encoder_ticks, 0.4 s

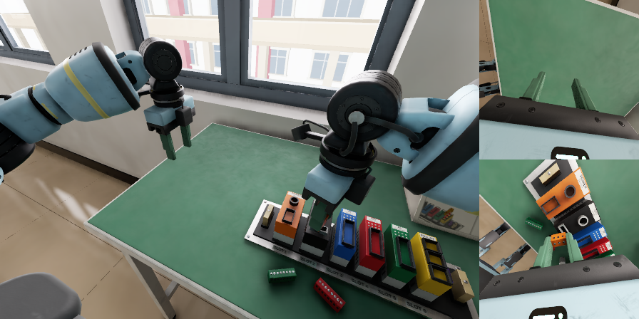R joints 127 12 -80 90 -85 101 10, 492 2 135, -1 0 -100, 94 -35 -2, 27. L joints 125 55 -76 91 91 -105 -55, 550 359 147, 1 0 -100, 100 -1 1, 53. Torso joints 324. Base. Camera 219 37 438, 73 34 -60, 42 -91 0
3488,2180,1136,3073,1079,3192,2161,27,3470,2674,1179,3080,3087,849,1428,53,324,0,0,2048

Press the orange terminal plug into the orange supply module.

3489,2085,1129,2956,1058,3187,1920,0,3470,2675,1179,3080,3087,850,1427,53,324,0,0,2048
